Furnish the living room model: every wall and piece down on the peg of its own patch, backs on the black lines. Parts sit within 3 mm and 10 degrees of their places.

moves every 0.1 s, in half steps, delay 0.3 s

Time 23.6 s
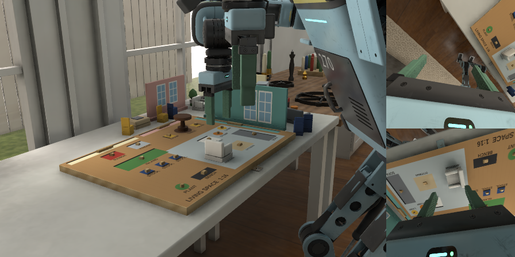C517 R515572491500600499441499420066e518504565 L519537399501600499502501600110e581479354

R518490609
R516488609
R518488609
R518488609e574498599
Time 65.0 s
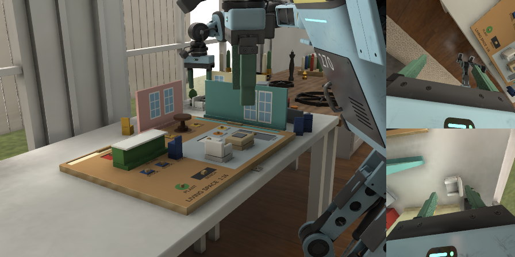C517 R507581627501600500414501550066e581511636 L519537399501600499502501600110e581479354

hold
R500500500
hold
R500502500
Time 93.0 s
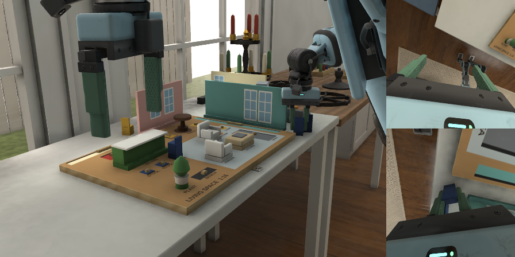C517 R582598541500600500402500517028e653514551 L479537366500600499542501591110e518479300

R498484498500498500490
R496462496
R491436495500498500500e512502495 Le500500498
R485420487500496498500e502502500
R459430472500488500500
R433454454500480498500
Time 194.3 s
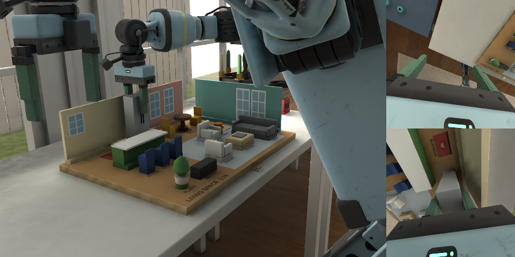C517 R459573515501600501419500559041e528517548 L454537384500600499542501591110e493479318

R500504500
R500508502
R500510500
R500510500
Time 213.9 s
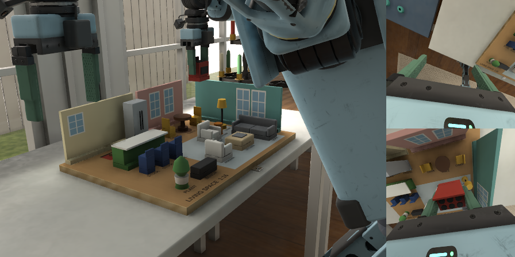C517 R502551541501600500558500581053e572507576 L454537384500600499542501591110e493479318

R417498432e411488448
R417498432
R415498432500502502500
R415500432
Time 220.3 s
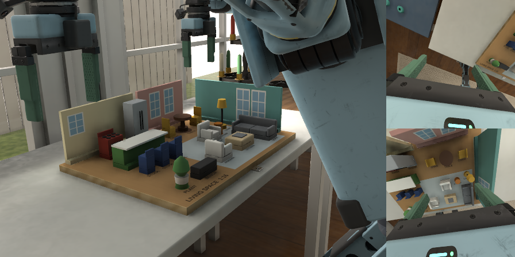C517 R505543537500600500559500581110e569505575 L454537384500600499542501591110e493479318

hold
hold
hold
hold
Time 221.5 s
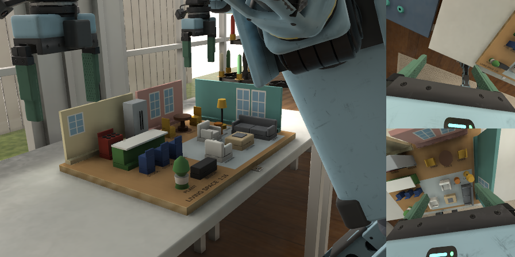C517 R505543537500600500559500581110e569505575 L454537384500600499542501591110e493479318

done
